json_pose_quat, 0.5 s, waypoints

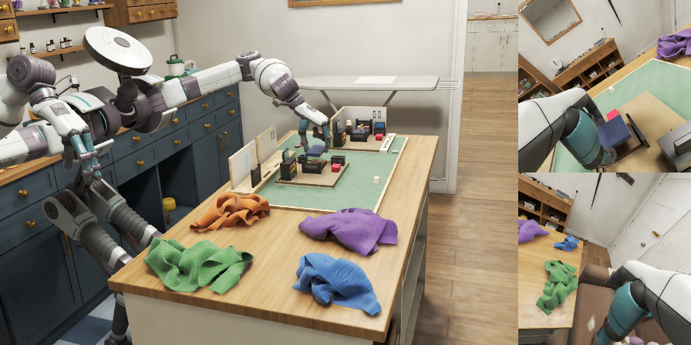R 523 -605 300, 1 1 -100, 93 -36 1, 119, tips 21 -14 152, 30 130 154, 6 130 155. L 799 256 105, 2 -1 -100, -100 -6 -2, 31, tips 22 -22 153, 22 -94 154, 9 -55 79. Base. Camera 1431 -1428 670, -43 83 -34, 90 44 -7
{"right": {"position": [0.523, -0.605, 0.300], "rotation": [0.000, 0.824, 0.566, 0.005], "gripper": 0.119, "thumb": [0.021, -0.014, 0.152], "index": [0.030, 0.130, 0.154], "middle": [0.006, 0.130, 0.155]}, "left": {"position": [0.799, 0.256, 0.105], "rotation": [0.004, -0.726, 0.687, -0.011], "gripper": 0.031, "thumb": [0.022, -0.022, 0.153], "index": [0.022, -0.094, 0.154], "middle": [0.009, -0.055, 0.079]}, "base": [0.000, 0.000, 0.000]}

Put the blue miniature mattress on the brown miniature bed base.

{"left": {"position": [0.799, 0.250, 0.100], "rotation": [0.004, -0.726, 0.688, -0.012], "gripper": 0.016, "thumb": [0.023, -0.033, 0.152], "index": [0.023, -0.084, 0.153]}}
